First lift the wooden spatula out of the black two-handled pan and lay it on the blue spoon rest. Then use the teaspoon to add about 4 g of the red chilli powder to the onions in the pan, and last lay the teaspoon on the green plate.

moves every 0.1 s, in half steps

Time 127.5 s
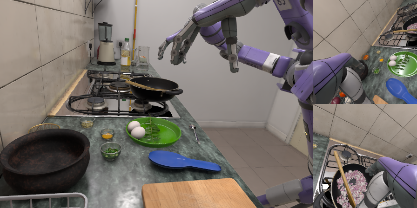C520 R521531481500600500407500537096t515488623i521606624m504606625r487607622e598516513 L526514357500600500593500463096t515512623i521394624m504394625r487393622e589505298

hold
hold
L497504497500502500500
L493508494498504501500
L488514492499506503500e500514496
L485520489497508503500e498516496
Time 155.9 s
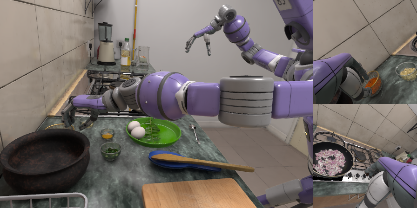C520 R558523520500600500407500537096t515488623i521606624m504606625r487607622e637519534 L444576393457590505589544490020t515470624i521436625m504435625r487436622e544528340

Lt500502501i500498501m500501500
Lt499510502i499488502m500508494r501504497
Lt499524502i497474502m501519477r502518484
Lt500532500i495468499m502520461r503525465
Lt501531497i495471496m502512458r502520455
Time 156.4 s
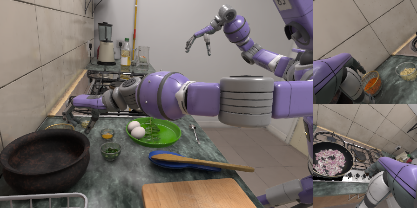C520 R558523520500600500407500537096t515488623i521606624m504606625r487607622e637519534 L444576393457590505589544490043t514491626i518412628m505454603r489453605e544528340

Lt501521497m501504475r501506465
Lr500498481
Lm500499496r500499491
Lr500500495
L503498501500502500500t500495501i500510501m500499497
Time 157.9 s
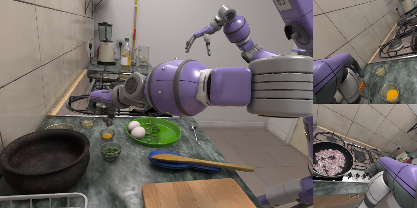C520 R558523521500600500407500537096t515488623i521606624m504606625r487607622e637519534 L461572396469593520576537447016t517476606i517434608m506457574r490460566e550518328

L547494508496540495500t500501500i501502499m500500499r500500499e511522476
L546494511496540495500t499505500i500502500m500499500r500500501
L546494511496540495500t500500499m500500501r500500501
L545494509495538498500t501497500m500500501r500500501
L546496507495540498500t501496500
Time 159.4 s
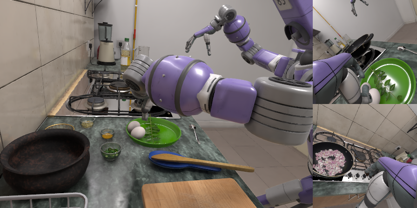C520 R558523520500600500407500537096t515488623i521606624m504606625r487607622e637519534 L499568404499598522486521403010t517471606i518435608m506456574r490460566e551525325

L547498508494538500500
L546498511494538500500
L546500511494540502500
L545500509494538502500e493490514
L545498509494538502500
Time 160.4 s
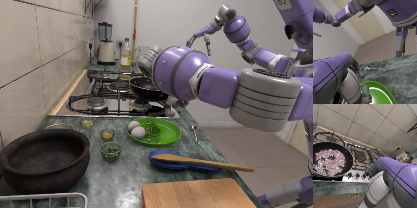C520 R558523520500600500407500537096t515488623i521606624m504606625r487607622e637519534 L524568408504599511425510434010t517471606i518435608m506456574r490460566e547524333

L545498509498538505500
L545500509498538505500e491490519
L547500508498536505500
L547500508498536505500
L547500508498538505500
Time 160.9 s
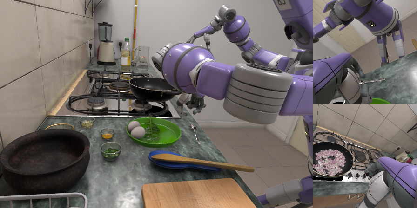C520 R558523520500600500407500537096t515488623i521606624m504606625r487607622e637519534 L535568410502600508408505460010t517471606i518435608m506456574r490460566e545522337

L548500510498538505500
L545500509500536504500
L538500508499532503500e493492520
L528500505499524503500
L519500503499516503500
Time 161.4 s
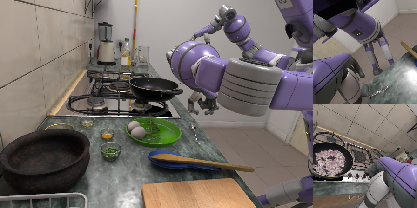C520 R558523520500600500407500537096t515488623i521606624m504606625r487607622e637518534 L546567412500600507401500490010t517471606i518435608m506456574r490460566e544521341

L513502501500510500500
hold
L500500500500500500500
hold
hold
R500506500 L500504500e498524501
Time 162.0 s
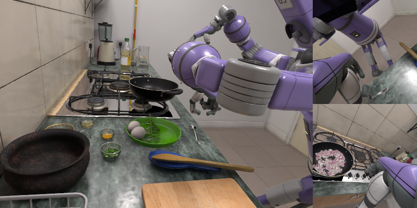C520 R558523520500600500407500537096t515488623i521606624m504606625r487607622e637518534 L547568412500600507400500494010t517471606i518435608m506456574r490460566e543521342

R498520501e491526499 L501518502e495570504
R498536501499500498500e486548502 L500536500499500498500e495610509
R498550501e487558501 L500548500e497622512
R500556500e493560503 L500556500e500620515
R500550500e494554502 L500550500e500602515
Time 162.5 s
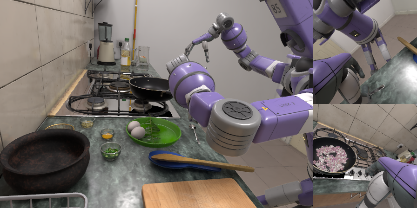C520 R557534520501600500407501537096t515488623i521606624m504606625r487607622e635530535 L547578412501600507400501494010t517471606i518435608m506456574r490460566e543547345

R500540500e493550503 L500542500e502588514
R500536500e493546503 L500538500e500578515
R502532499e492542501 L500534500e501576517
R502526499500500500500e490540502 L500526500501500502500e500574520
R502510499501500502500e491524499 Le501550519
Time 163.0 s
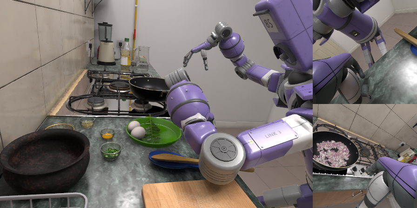C520 R558543520500600500407501537096t515488623i521606624m504606625r487607622e633542535 L547587412500600507400500494010t517471606i518435608m506456574r490460566e543569349

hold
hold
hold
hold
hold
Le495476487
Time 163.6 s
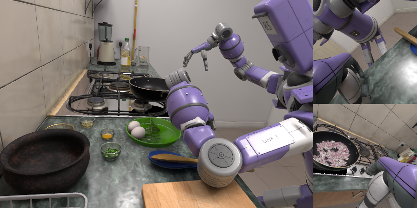C520 R558543520500600500407500537096t515488623i521606624m504606625r487607622e633543535 L547587412500600507400500494010t517471606i518435608m506456574r490460566e543571350

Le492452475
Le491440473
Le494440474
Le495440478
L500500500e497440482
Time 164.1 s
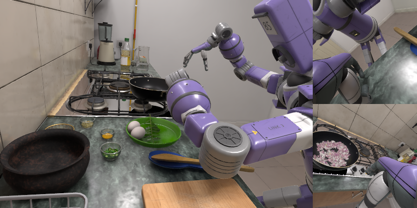C520 R558543520500600500407500537096t515488623i521606624m504606625r487607622e633543535 L547588412499600507400500494010t517471606i518435608m506456574r490460566e541557344

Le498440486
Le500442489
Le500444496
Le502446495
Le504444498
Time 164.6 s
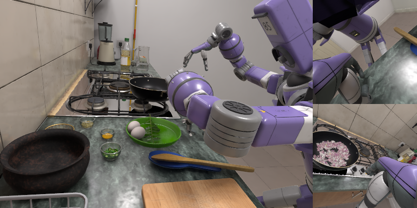C520 R558543520500600500407500537096t515488623i521606624m504606625r487607622e632544535 L547588412499600507400500494010t517471606i518435608m506456574r490460566e541542341

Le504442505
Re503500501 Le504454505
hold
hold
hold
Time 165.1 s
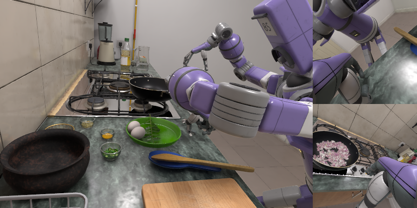C520 R558543520500600500407500537096t515488623i521606624m504606625r487607622e632544535 L547588412500600507400500494010t517471606i518435608m506456574r490460566e542533342

hold
L497500514
L494500531
L487500551
L483500563
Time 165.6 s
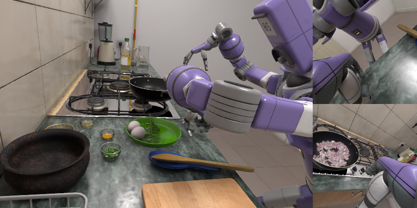C520 R558543520500600500407500537096t515488623i521606624m504606625r487607622e632544535 L546587418500600507400500494010t517471606i518435608m506456574r490460566e540533348

L481500569e485492572
L483502568
L488508553
L491518536
L494522518
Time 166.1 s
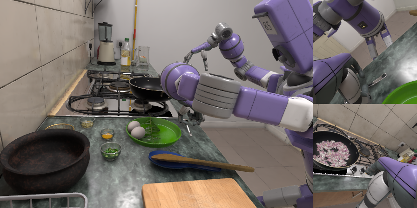C520 R558543520500600500407500537096t515488623i521606624m504606625r487607622e633543535 L542589432500600507400500494010t517471606i518435608m506456574r490460566e537534363

L498526505
L502520499
L504512498
L509504501
L513502501
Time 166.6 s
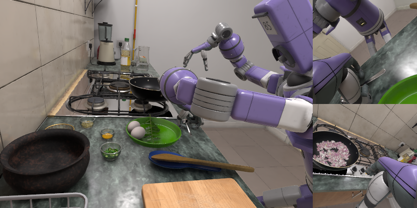C520 R558543520500600500407500537096t515488623i521606624m504606625r487607622e633543535 L543594434500600507400500494010t517471606i518435608m506456574r490460566e537536364

L515500500
L515498500
L509494501
L504490500
L498482496500498500500e502484495
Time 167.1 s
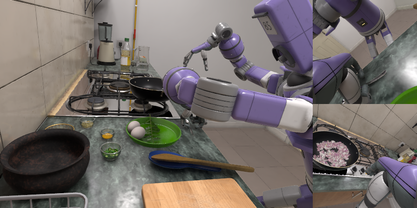C520 R558543520500600500407500537096t515488623i521606624m504606625r487607622e633543535 L546592434499600507400500494010t517471606i518435608m506456574r490460566e537536363

L498474490500494500500
L501478476500486500500
L503490462500478500500
L503498460500478500500
L502500469499482498500
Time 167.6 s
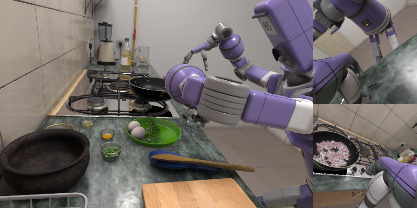C520 R558543520500600500407500537096t515488623i521606624m504606625r487607622e633543535 L546588427498600507402499480010t517471606i518435608m506456574r490460566e539533353

L503500486
L502500495
L500500500500500500500
L500500500
hold
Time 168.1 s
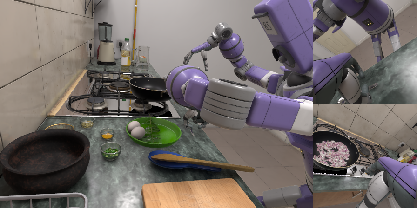C520 R558543520500600500407500537096t515488623i521606624m504606625r487607622e633543535 L546588425498600507403500476010t517471606i518435608m506456574r490460566e539533350

L498504501499504503500
L496512500499506503500
L494520500497510503500e497498514
L491524499497510503500
L494522500497508503500
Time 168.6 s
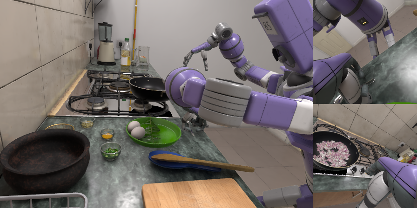C520 R558543520500600500407500537096t515488623i521606624m504606625r487607622e633543535 L545592425496600505402497482010t517471606i518435608m506456574r490460566e539533352

L497518499
L500512500
L500508500
hold
L498506501
Li499499502
hold
Lt500497500i499501502
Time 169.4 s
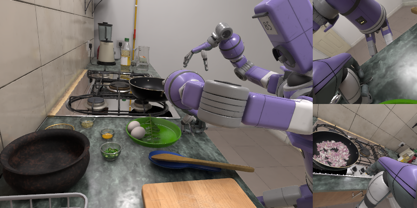C520 R558543520500600500407500537096t515488623i521606624m504606625r487607622e633543535 L545594425496600505401497484009t517471606i518436607m506456574r490460566e538535353

Lt500495500i500504501
hold
Li500504501
Lt500498500i500504501
Li500504501
Lt500498500i500504501
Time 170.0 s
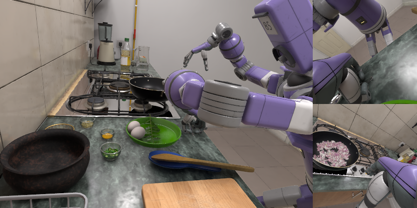C520 R558543520500600500407500537096t515488623i521606624m504606625r487607622e633543535 L545594425496600505401497484002t517465606i518440607m506457574r490460566e538535353

Lt500498500i500504501
Lt500498500i500504501
Lt500498500i500504501
Lt500498500i500505500
Lt500502500i500500501
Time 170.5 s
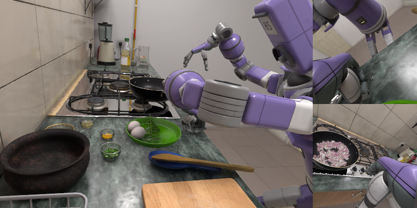C520 R558543520500600500407500537096t515488623i521606624m504606625r487607622e633543535 L545594425496600505401497484000t517463607i518443608m506457574r490460566e538535353

Lt500500499i500502499r500500499
Lt501497497i501504498m500500497r500500497
Lt501494496i501507497
Lt501495497i501505498m500500497r500500497
Lm500500497r500500497
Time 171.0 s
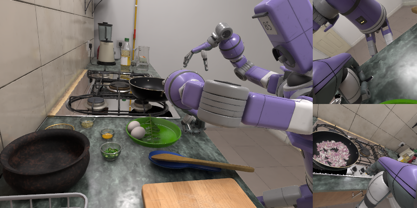C520 R558543520500600500407500537096t515488623i521606624m504606625r487607622e633543535 L545594425496600505401497484000t518463606i519445606m506456571r490460563e538535353

Lm500500497
Lm500500497r500500497
Lt500494498m500500497r500499497
L497502499
L497498499m500500497r500499497
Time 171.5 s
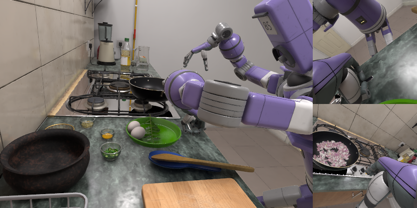C520 R558543520500600500407500537096t515488623i521606624m504606625r487607622e633543535 L544594425496600505401497484000t518463606i519445606m506456567r490459559e538535353

L499492498
L500484500m500500497r500499498
L500476500
L500472500t501494496i501505499m500499498r500498499
L500476500
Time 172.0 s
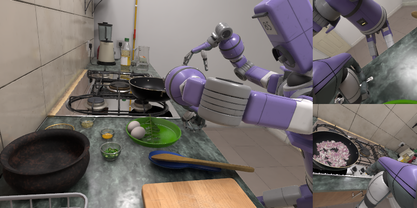C520 R558543520500600500407500537096t515488623i521606624m504606625r487607622e633543535 L544590425496600505401497484000t517463607i519446606m506456563r490457556e539533353

L500482500
L500492500t501495497i500502500m500500501r500500501
L500496500
Lt501493496i500503499r500501501
hold
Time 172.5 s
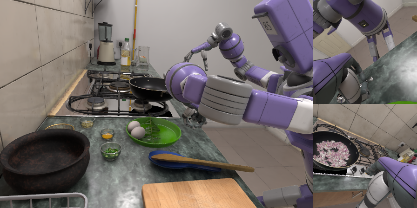C520 R558543520500600500407500537096t515488623i521606624m504606625r487607622e633543535 L544587425496600505401497484000t517463607i519446607m506456564r490457556e539532353

Lt501492496i500505498m500499499
L500502500502500504500
L503504501504498509500e504490490
L504504500505496517500
L508506499507494523500
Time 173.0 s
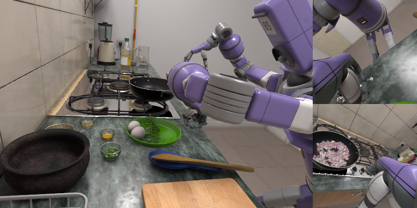C520 R558543520500600500407500537096t515488623i521606624m504606625r487607622e633543535 L544588425489599507402490482000t517463607i519446607m506455563r490457557e540530351

L508508499509494527500
L508508499510494528500
L509508501509494527500e511482476
L507508501509494522500
L504510500506496515500
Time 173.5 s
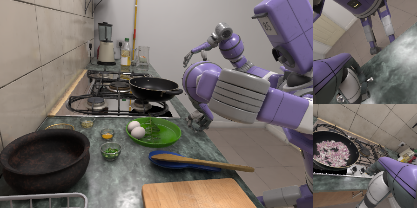C520 R558543520500600500407500537096t515488623i521606624m504606625r487607622e633543535 L546590426467594513407471476000t517463607i519446607m506455563r490457557e542527345

L502510499503498507500
L500510500
L500506500
hold
hold
Lt501496497i501502499
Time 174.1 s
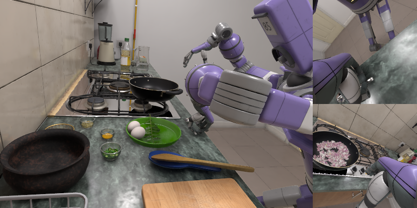C520 R558543520500600500407500537096t515488623i521606624m504606625r487607622e633543535 L546592426462592514409467474000t517463607i519446607m506455563r490457557e542528344

Lt499500500i500501500
Lt500501500i500499500
Lt500502500i499498500
Lt500503500i499497500
Lt500504500i499495500m500500501r500500501
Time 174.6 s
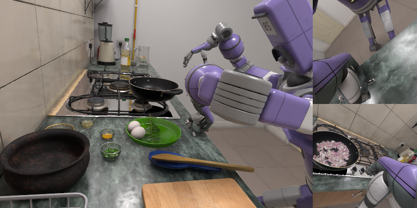C520 R558543520500600500407500537096t515488623i521606624m504606625r487607622e633543535 L546592426462592514409467474001t517465607i519445607m506455563r490457557e542528344

Lt500507499i499491500m500501505r500502505
Lt500505499m500502507r500502506
Lm500502507r500502506
Lt501500500m500500506r500501505
L500500500499500498500m500500505r500500503
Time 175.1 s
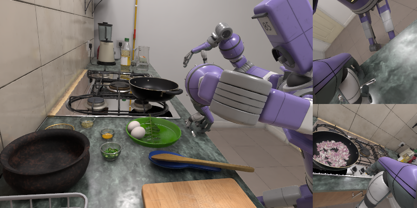C520 R558543520500600500407500537096t515488623i521606624m504606625r487607622e633543535 L546592426462592514409467474010t517471606i518436607m506457571r490460564e542528344

L500500500498502494500r500500502
L500498500497504488500
L497494499494508481500
L496492500494510474500
L496492500493510473500
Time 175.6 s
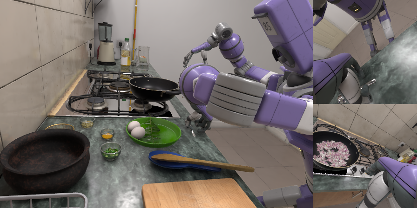C520 R558543520500600500407500537096t515488623i521606624m504606625r487607622e633543535 L546591425476596512404478480010t518471607i518435607m506457574r490460566e541530346

L497492499492510471500
L497492499493510473500e491506530
L496494502495508478500e493504525
L498496501496506486500
L500498500496504491500
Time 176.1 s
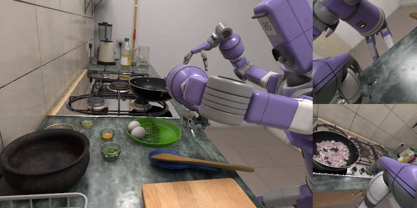C520 R558543520500600500407500537096t515488623i521606624m504606625r487607622e633543535 L546589425496600508401498488010t518471607i518435607m506457574r490460566e539532352

hold
hold
L499502498t500497500i500502500
Lt500495500i501505500
L499504498500502500500
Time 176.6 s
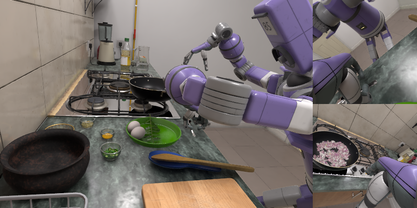C520 R558543520500600500407500537096t515488623i521606624m504606625r487607622e633543535 L546589425499600507401500489008t518469607i518436607m506457574r490460566e539533353

L497504499500504500500i501505500
L497506499500504500500i500505501
L497506499500504500500t500499500
L499506498500504500500t500498500i500505500
L499508498t500497500i501506499
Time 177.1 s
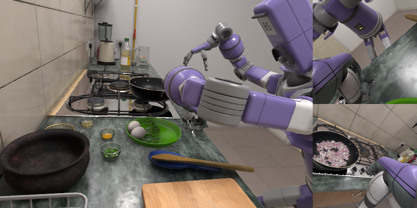C520 R558543520500600500407500537096t515488623i521606624m504606625r487607622e633543535 L546591425500600507400500492000t518465607i518444609m506457574r490460566e538534353

L499512498500502500500t500497500
L500516500t500497500
L500516500t500496500
L500512500t500496500
Lt500496500
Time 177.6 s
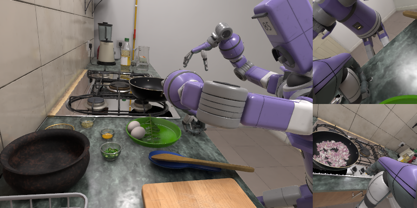C520 R558543520500600500407500537096t515488623i521606624m504606625r487607622e633543535 L545594424500600507400500493000t518461606i519449607m506457574r490460566e538535354

Lt500501500
L500502500t500498498i500503498m500500499r500500499
L500496500t500497498i500504498m500500498r500500498
L499488503t500500499i500500499r500500499
L500482504t500506501i499492500m500500501
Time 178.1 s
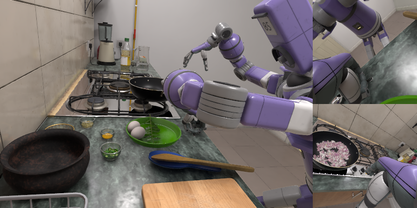C520 R558543520500600500407500537096t515488623i521606624m504606625r487607622e633543535 L545593425500600507400500493000t517460606i519449607m507457572r490460564e538535354

L500482504t500510502i498487501r500500502
L500486504t500510502
L501492502
Lt500502499
Li500499500
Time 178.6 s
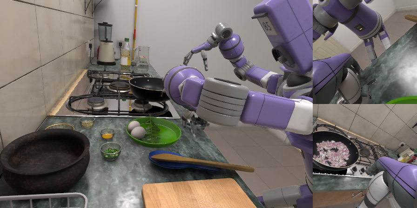C520 R558543520500600500407500537096t515488623i521606624m504606625r487607622e633543535 L545590425500600507400500493009t517471606i518436608m507457574r490460566e538534354

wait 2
L500504500
L500510500e498498501
L500516500e497498503
L500518500498502501500
L500518500
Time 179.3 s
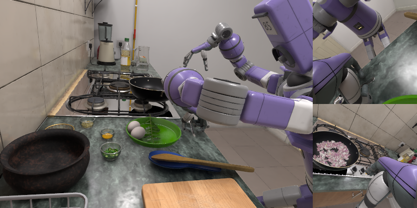C520 R558543520500600500407500537096t515488623i521606624m504606625r487607622e633543535 L545593425500600507400500494009t517471606i518436608m507457574r490460566e538534355

L500514500
L500510500
L500506500
hold
hold
Lt500495500i500504501
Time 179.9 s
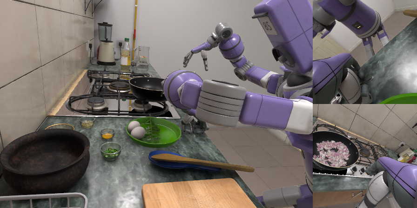C520 R558543520500600500407500537096t515488623i521606624m504606625r487607622e633543535 L546594425500600506400500494009t517471606i518436607m507457574r490460566e538535355

hold
hold
L497506499i500504501
Lt500499500i500505500
Lt500499500
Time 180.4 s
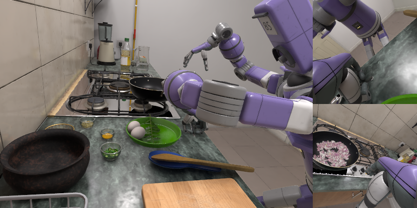C520 R558543520500600500407500537096t515488623i521606624m504606625r487607622e633543535 L546594425500600506400500494001t517465606i518441607m507457574r490460566e538535355

Lt500498500i500505500
Lt500497500i500504501
Li500504501
Lt500499500i500502501
Lt500500499i500501499r500500499
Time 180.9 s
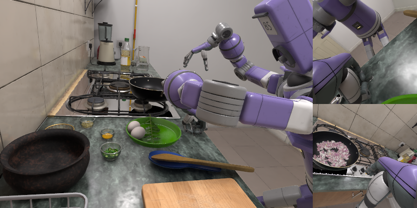C520 R558543520500600500407500537096t515488623i521606624m504606625r487607622e633543535 L546594425500600506400500494000t517464607i519444608m507457574r490460566e538535355

Lt501498498i501503498m500500498r500500497
Lm500500497
Lt500497498m500500497r500500497
Li500504500m500500497r500500497
Lm500500497
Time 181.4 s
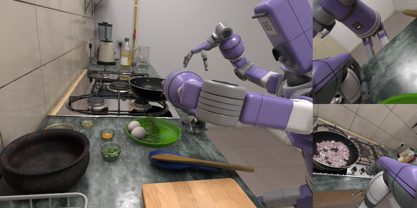C520 R558543520500600500407500537096t515488623i521606624m504606625r487607622e633543535 L546594425500600506400500494000t518463606i519445607m507456570r490460562e538535355

Lm500500497r500499498
L497504499
L497502499
L497496499
L498490501
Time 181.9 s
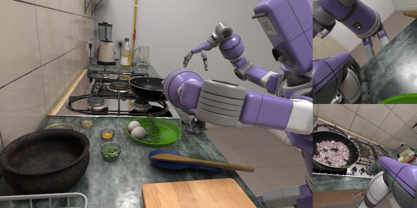C520 R558543520500600500407500537096t515488623i521606624m504606625r487607622e633543535 L546594425500600506400500494000t517464606i519445608m507457568r490459560e538535355

L498480501
L500472500t501496499i501504498m500499499r500499499
L500472500
L500480500
L500488500
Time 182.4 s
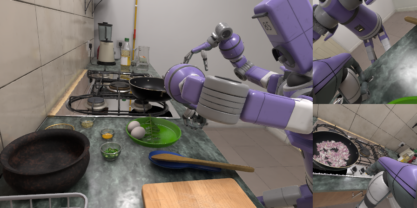C520 R558543520500600500407500537096t515488623i521606624m504606625r487607622e633543535 L545588425499600506400500494000t518464607i519445608m507456567r490458559e538533355

L500494500
hold
hold
L499496498500494500500i500504497
L496488495497488499500
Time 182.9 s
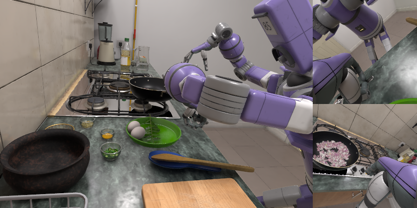C520 R558543520500600500407500537096t515488623i521606624m504606625r487607622e633543535 L545587425499600506400500493000t518464607i519445608m507456567r490458559e538533354

L493480490492478497500t500495498e506484484
L491474489490470496500i501504498e507482482
L491470489490464496500i501505498e509482479
L487470490489462494500t500494497i501505497e510484476
L485472491490462491500e509488479
